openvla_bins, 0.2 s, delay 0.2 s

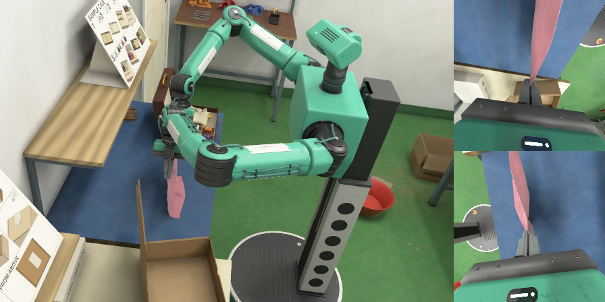R -196 -54 1713, -14 95 29, -99 -13 -4, 2. L -206 84 1532, -14 94 32, 99 13 4, 2. Base. Camera 2007, 13 -78 -61

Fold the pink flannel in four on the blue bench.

117 134 132 129 128 128 7 117 133 133 128 128 128 7 128 128 128
